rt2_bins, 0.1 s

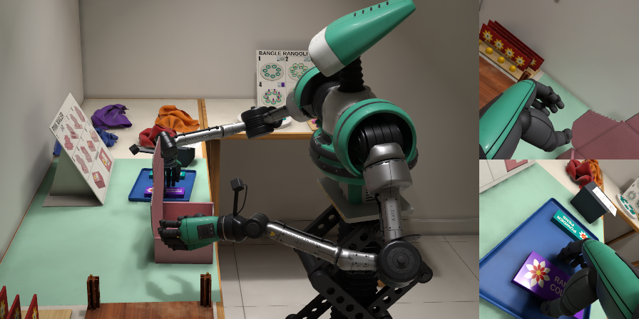R 511 -414 820, 0 1 -100, -14 -99 -1, 76, tips 15 1 124, 21 92 125, 4 92 125, -13 92 121, -27 94 108. L 524 164 977, 48 -84 -26, -87 -49 0, 36, tips 15 -21 124, 21 -72 126, 4 -72 125, -13 -73 122, -27 -74 110. Base. Camera 627 1631 1688, -17 -92 -35, -99 17 3

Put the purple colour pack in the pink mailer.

0 128 128 127 128 128 128 54 128 128 128 128 128 128 128 128 128 128 128 128 128 128 128 128 128 128 128 128 128 159 128 128 128 128 128 128 128 128 128 128 128 128 128 128 128 128 128 128
